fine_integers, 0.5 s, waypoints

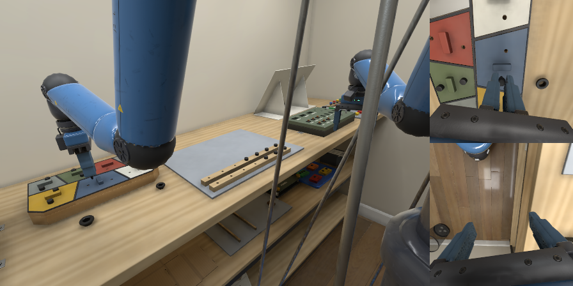R 456 -352 89, 0 0 -100, 74 67 0, 94. L 396 508 88, 1 -1 -100, -95 -32 0, 12. Base. Camera -189 230 364, 92 -13 -38, -16 -98 -6
45625,-35246,8858,-12734,-28703,-37,9400,39559,50753,8754,25456,-18288,178,1232,0,0,0

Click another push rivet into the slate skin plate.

45624,-35286,8840,-12734,-28702,-36,9400,39590,52229,8198,25713,-18033,36,28,3,-4,-2
